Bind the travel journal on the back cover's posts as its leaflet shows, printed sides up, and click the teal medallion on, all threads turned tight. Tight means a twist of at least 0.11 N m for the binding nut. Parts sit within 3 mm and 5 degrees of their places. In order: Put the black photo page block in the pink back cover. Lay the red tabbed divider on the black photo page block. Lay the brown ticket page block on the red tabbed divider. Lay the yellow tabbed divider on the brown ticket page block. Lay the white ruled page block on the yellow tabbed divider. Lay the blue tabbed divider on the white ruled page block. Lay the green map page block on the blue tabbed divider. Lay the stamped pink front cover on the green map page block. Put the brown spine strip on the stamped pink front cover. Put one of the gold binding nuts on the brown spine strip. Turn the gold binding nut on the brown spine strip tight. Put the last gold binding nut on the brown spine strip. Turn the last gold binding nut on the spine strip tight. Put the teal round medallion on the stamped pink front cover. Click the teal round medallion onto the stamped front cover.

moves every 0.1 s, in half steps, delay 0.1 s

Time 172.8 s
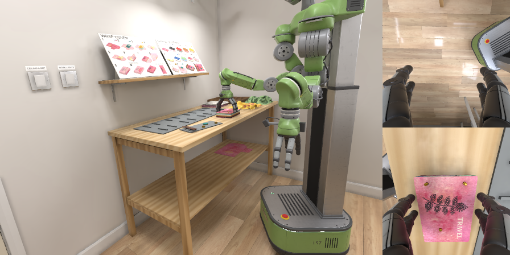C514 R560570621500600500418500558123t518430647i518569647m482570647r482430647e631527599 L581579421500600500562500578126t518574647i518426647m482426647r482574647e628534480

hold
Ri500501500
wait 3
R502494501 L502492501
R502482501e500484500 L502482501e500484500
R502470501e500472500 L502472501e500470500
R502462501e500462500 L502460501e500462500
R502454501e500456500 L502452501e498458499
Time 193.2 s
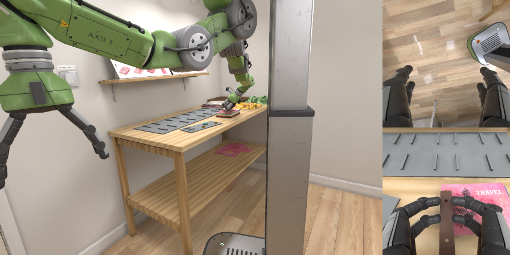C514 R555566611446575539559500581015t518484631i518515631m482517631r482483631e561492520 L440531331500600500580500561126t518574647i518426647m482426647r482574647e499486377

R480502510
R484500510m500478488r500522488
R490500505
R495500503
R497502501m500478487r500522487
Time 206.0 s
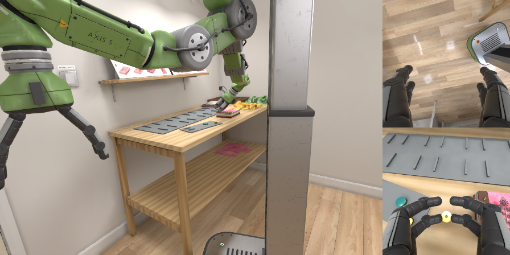C514 R542562594441574533550501587012t518486631i518514631m482515631r482485631e554494504 L440532331500600500580500561126t518574647i518426647m482426647r482574647e499486376

R537502577501520498500
R517506566503516499500m500494497
R496512551r500506497
R482512536
R479510521501502498500m500494497
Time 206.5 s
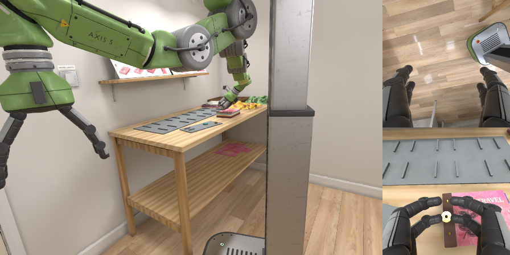C514 R550563614447574541562501579012t518486631i518514631m482515631r482485631e559491520 L440531331500600500580500561126t518574647i518426647m482426647r482574647e499486376

R487506508m500493497
R495502503
hold
R501498498r500507497
hold
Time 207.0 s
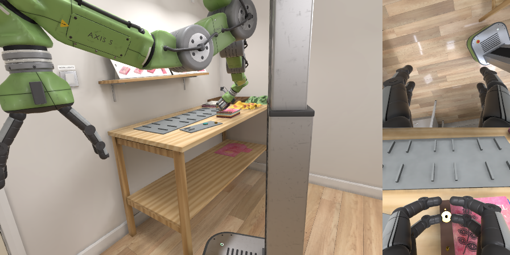C514 R547565617448574542562500578012t518486631i518514631m482515631r482485631e558491522 L440531331500600500580500561126t518574647i518426647m482426647r482574647e499486377

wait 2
Rm500493496
hold
Rm500492496r500508497
hold
Rr500508496
hold
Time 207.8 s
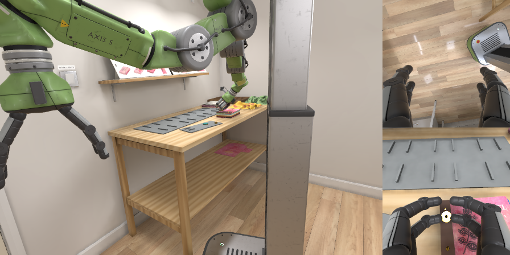C514 R547565617448574542562500578012t518486631i518514631m482515631r482485631e558491522 L440531331500600500580500561126t518574647i518426647m482426647r482574647e499486377

R501498498
hold
Rr500509496
R501498498
hold
Rm500491496
R498498499
R494498500
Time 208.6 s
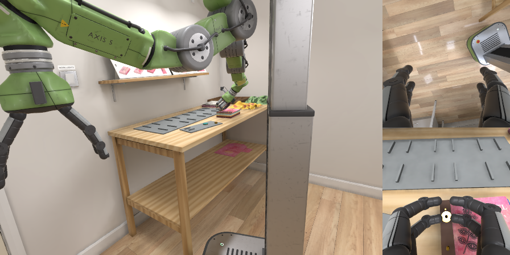C514 R547565617448574542562500578012t518486631i518514631m482515631r482485631e558491522 L440531331500600500580500561126t518574647i518426647m482426647r482574647e499486377

R491498503
R487500507
R489500507r500510495
R492498504m500491495
R496498501
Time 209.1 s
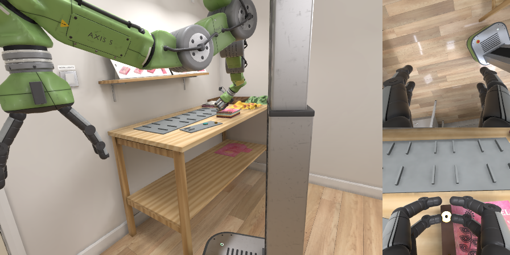C514 R544565619448574542562500578012t518486631i518514631m482515631r482485631e557491523 L440531331500600500580500561126t518574647i518426647m482426647r482574647e499486377

R498498499m500490495
R500500500
R500502500
R501506498
R501508498
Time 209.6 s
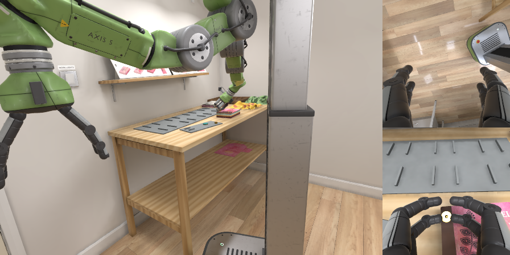C514 R544565619448574542562500578012t518486631i518514631m482515631r482485631e557491523 L440531331500600500580500561126t518574647i518426647m482426647r482574647e499486377

R501508498
hold
Rr500511495
Rm500489495
hold
Rt500494500i500506500m500495495r500505495
Rm500496495r500503495
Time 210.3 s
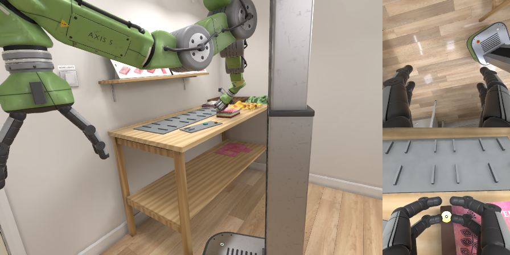C514 R544567619448574542562500578013t518485631i518514631m482515631r482485631e557491524 L440531331500600500580500561126t518574647i518426647m482426647r482574647e499486377

Rm500497495r500502495
Rm500498497r500501497
Ri500501500m500499498r500501498
Rm500500499r500500499
Rr500499500
Rm500501501r500499501
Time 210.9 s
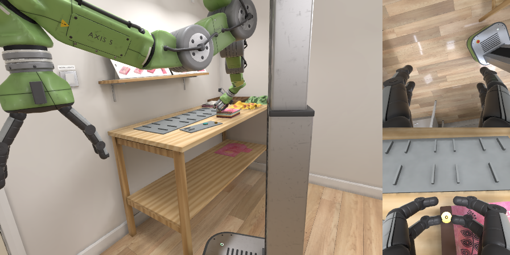C514 R544567619448574542562500578024t518479631i518520631m482516628r482484627e557492524 L440531331500600500580500561126t518574647i518426647m482426647r482574647e499486377

Rm500502501r500498502
Rm500503502r500497503
Rm500503502r500497502
hold
hold
Rm500501501
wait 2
R501496498
R501492498
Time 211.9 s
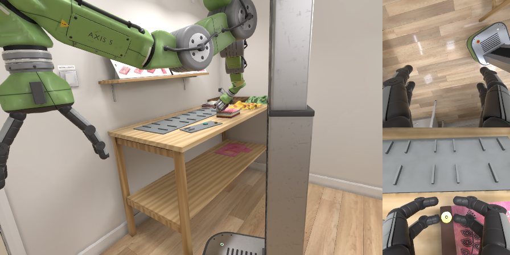C514 R544567619448574542562500578024t518479631i518520631m482520631r482480630e557492524 L440531331500600500580500561126t518574647i518426647m482426647r482574647e499486377

R502488501
R502486501499498497500
R501490498496486492500
R501496498492470487500
R503500497486452477500
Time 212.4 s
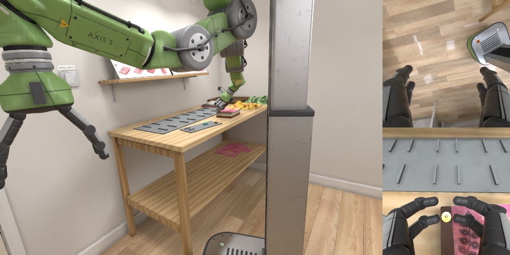C514 R544564619448577537556499583024t518479631i518520631m482520631r482480630e557490525 L440532331500600500580500561126t518574647i518426647m482426647r482574647e499486377

R506502494484436465500
R511504493487424456500
R514504494493418450500
R518504497500416448500
R516504501506414447500
